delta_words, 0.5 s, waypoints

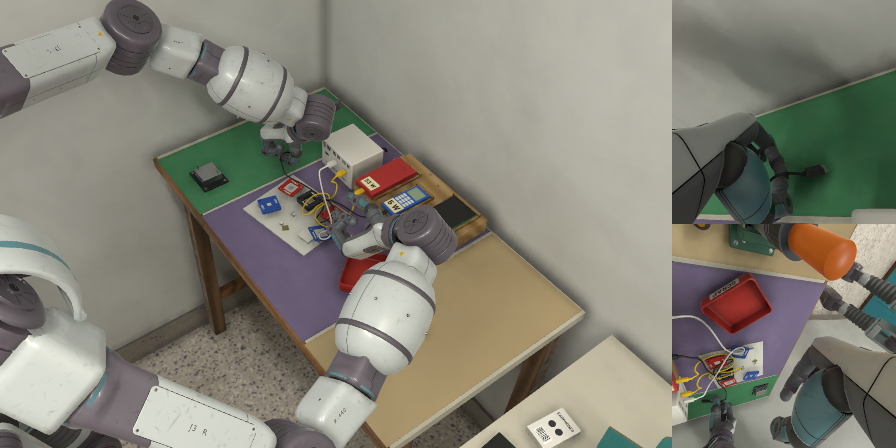R 27 1022 985, -39 6 92, -59 75 -30, 12, tips 21 35 153, 23 81 155, 9 54 93. L -130 1218 1344, -2 100 6, 86 5 -51, 0, tips 23 -50 134, 29 -64 135, 9 -55 85. Base. Camera 1234, 1 74 68, 100 -1 0

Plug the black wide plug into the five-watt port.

R right 0 open 1t500500500i500500500m500500500 L right 1 down 5 away 1 open 6t501511499i498487500m500500508 B500500500
